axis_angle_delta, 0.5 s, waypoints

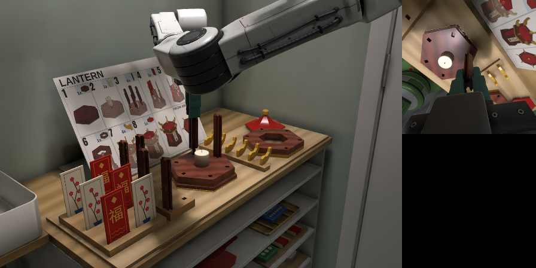R 800 19 166, 0 0 -100, 87 -50 -1, 17. Base. Camera 91 784 527, 62 -69 -38, -75 -66 -1

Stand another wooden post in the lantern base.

position: 0.0 0.0 -2.1; gripper: 0.0
base: 0.0 0.0 0.0
